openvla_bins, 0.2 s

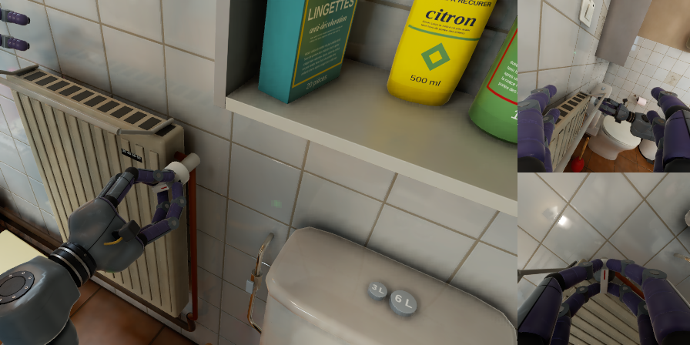R -163 23 658, 47 -53 71, 54 81 25, 4, tips 22 -10 174, 22 14 174, -22 12 174, -22 -13 174. L -440 -218 597, 95 30 -8, -19 34 -92, 151, tips 22 88 176, 22 -88 176, -22 -88 176, -22 88 176. Camera 1325, 10 -76 -64

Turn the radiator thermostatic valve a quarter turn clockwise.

128 128 128 160 92 176 0 128 128 128 128 128 128 128 128 128 128 128 128 128 128 128 128 128 128 255 128 128 128 128 128 128 128 128 128 128 128 128
